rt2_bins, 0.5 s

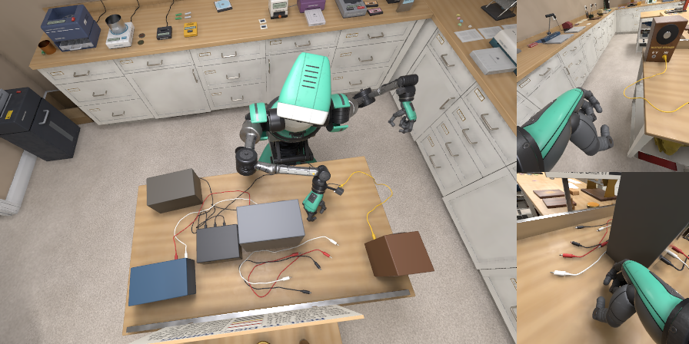R 607 19 44, 36 31 -88, 56 -83 -6, 14, tips 17 27 106, 17 67 108, 6 44 74, -10 40 67, -21 40 59. L 253 453 146, 27 -39 -88, -82 -57 1, 15, tips 17 -26 106, 17 -68 108, 6 -43 74, -10 -40 66, -21 -39 60. Base. Camera 852 -229 1110, -43 0 -90, 10 99 -5

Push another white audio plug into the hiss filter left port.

0 184 151 128 123 125 163 218 128 128 128 128 128 128 128 128 128 128 128 128 128 128 128 128 128 128 128 128 128 216 128 128 128 128 128 128 128 128 128 128 128 128 128 128 128 128 128 128
